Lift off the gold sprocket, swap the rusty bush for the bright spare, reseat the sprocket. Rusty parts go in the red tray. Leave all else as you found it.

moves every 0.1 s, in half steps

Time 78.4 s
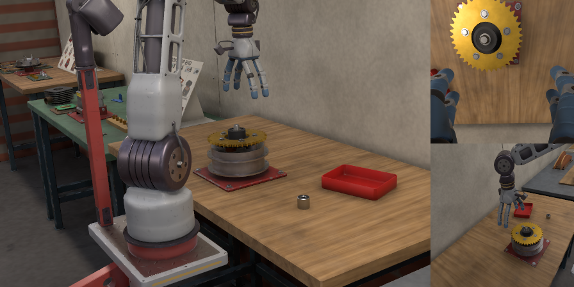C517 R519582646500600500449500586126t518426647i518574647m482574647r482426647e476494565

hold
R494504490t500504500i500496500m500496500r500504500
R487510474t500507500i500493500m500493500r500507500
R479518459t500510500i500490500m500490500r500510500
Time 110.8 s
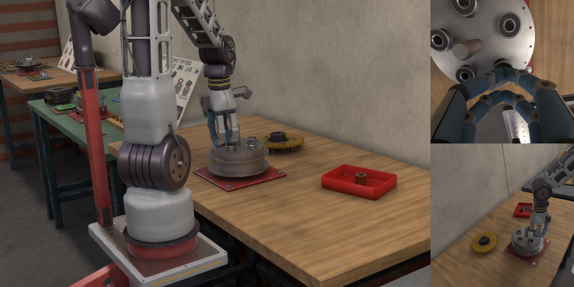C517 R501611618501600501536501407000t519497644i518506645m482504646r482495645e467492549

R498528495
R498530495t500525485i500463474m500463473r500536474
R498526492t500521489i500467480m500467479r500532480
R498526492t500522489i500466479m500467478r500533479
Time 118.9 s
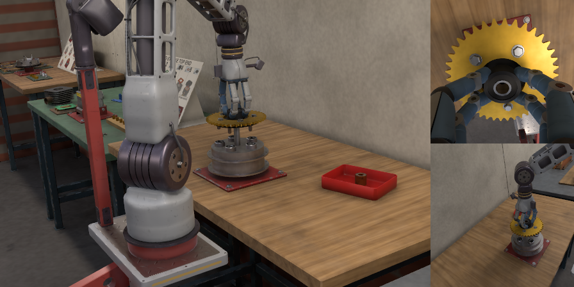C517 R511593631500600500534500406028t519478645i518523646m482521645r482478646e470492554

hold
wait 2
R500498500
hold
hold
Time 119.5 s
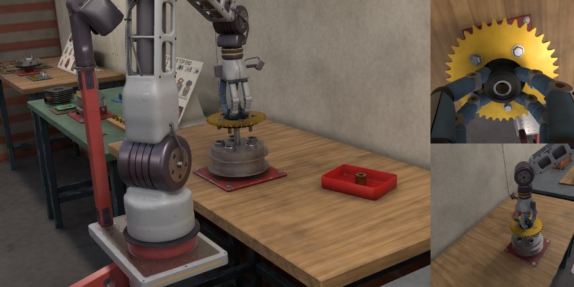C517 R511594631500600500534500406028t519478645i518523646m482521645r482478646e470492554

hold
R500504500
R500514500
R500522500
R498522499500498500500
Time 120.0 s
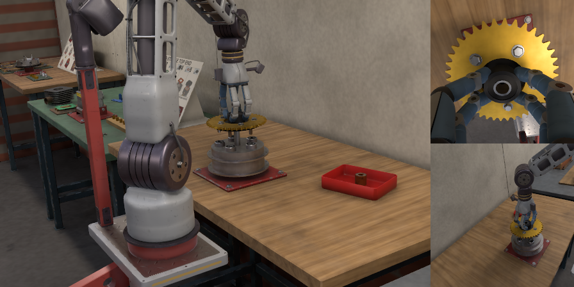C517 R511597631500600500534500406028t519478645i518523646m482521645r482478646e470492556

R498522499
R500520500
R500520500
R500518500
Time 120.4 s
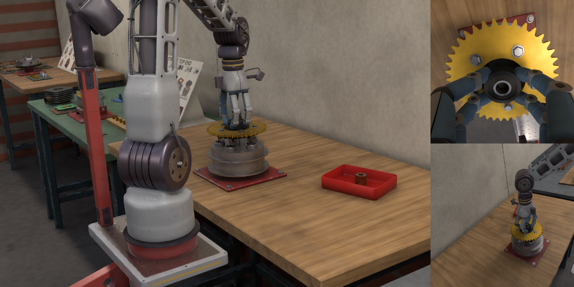C517 R511602631500600500535500406028t519478645i518523646m482521645r482478646e472493558

R500518500
R500514500
R500514500i501461479m501465482r501537480
R500514500i501461479m501465482r501537480
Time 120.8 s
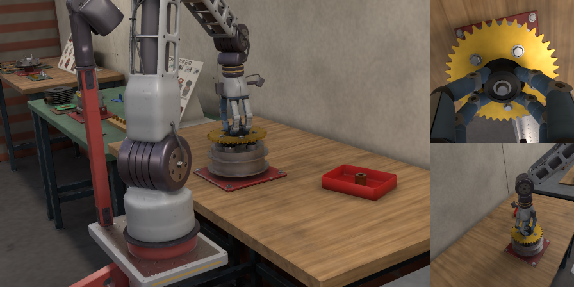C517 R511606631500600500535500406028t519479645i518523646m482521645r482478646e473493560

R500516500i501461479m501465482r501537480
R500514500i501461479m501465482r501537480
Ri501461479m501465482r501537480
R500508500i501462479m501465482r501537480
Ri501462479m501465482r501537480
Ri501462479m501465482r501537480
Ri501462480m501465483r501537481
Rt499513495i501479492m501481493r501520492
R500502500t500501500i500499500m500499500r500501500
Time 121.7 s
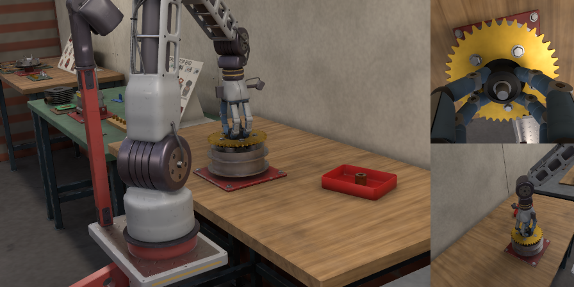C517 R511608631500600500535500406029t519478645i518523646m482521645r482478645e473493561

R500498500t500499500i500500501m500501500r500499500
Ri500501500
Rt500500499
Rt500499500m500500499r500500499
R500494500t500495500i500504500m500504500r500496500
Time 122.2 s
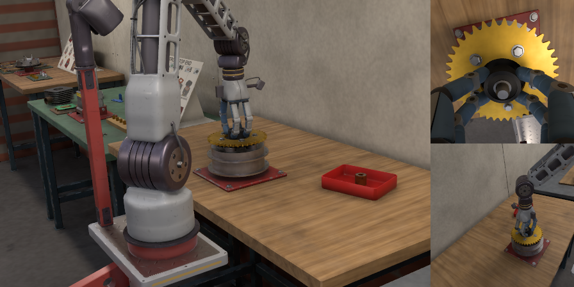C517 R511608631500600500535500406034t520476645i518526646m482524646r482476646e473493561

R500482500t499489501i500509500m500511501r500489501
R500464500t499485501i500514500m500516501r500485501
R500444500
R500428500t499494500i500507500m500508500r500493500
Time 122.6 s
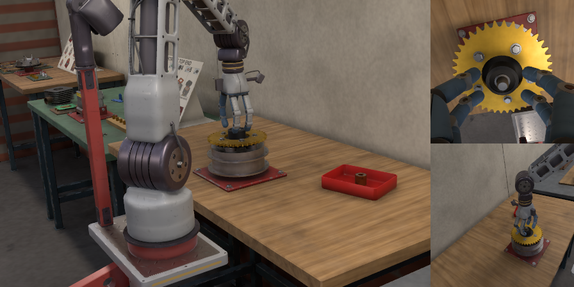C517 R511601631500600500535500406059t519462646i518537646m482537646r482463647e471493558

R500420500m500502500
R500426500
R500444500
R500468500
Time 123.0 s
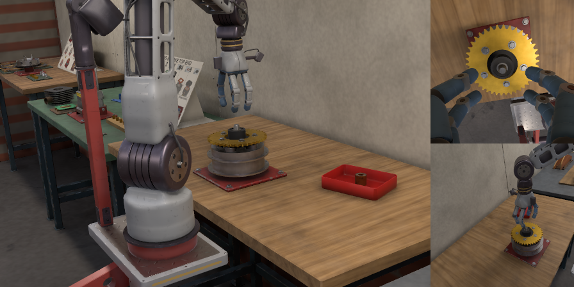C517 R511588631500600501535500406063t518460646i518539646m482539646r482461647e469492552

R500486500
hold
R500500500
hold
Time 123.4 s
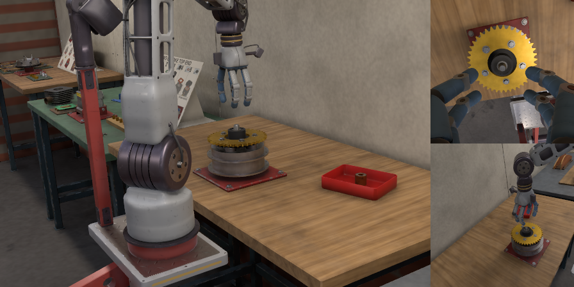C517 R511585631500600500535500406063t518460646i518539646m482539646r482461647e468492552

hold
hold
hold
hold
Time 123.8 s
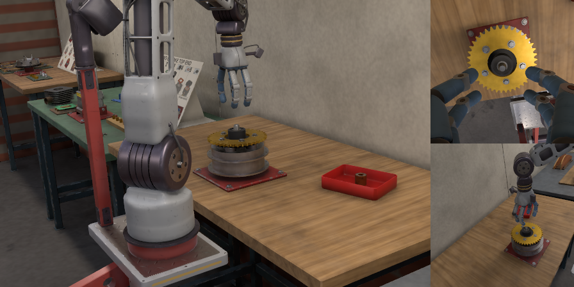C517 R511585631500600500535500406063t518460646i518539646m482539646r482461647e468492552

hold
hold
hold
hold
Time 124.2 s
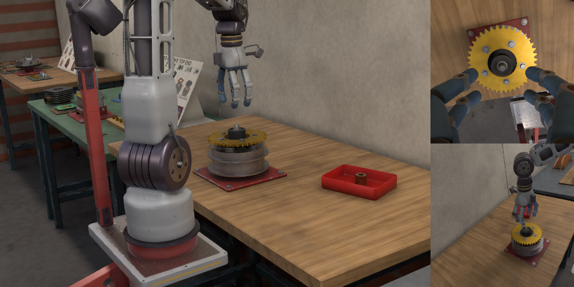C517 R511585631500600500535500406063t518460646i518539646m482539646r482461647e468492552

done
